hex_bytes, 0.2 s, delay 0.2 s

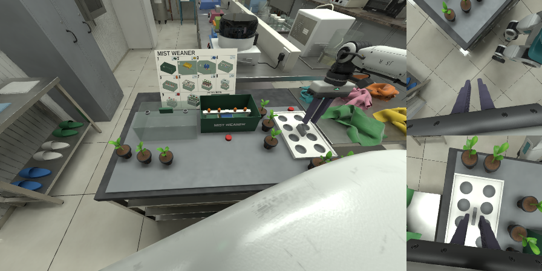R 470 426 424, 0 99 -17, -100 0 -5, 28. L -425 239 8, 0 100 0, 83 1 -56, 20. Base. Head -23 52. Camera 529, 0 78 62, 100 0 0

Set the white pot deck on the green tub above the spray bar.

7CD80A92A800800800C7B800800800800800800D89800800800800800
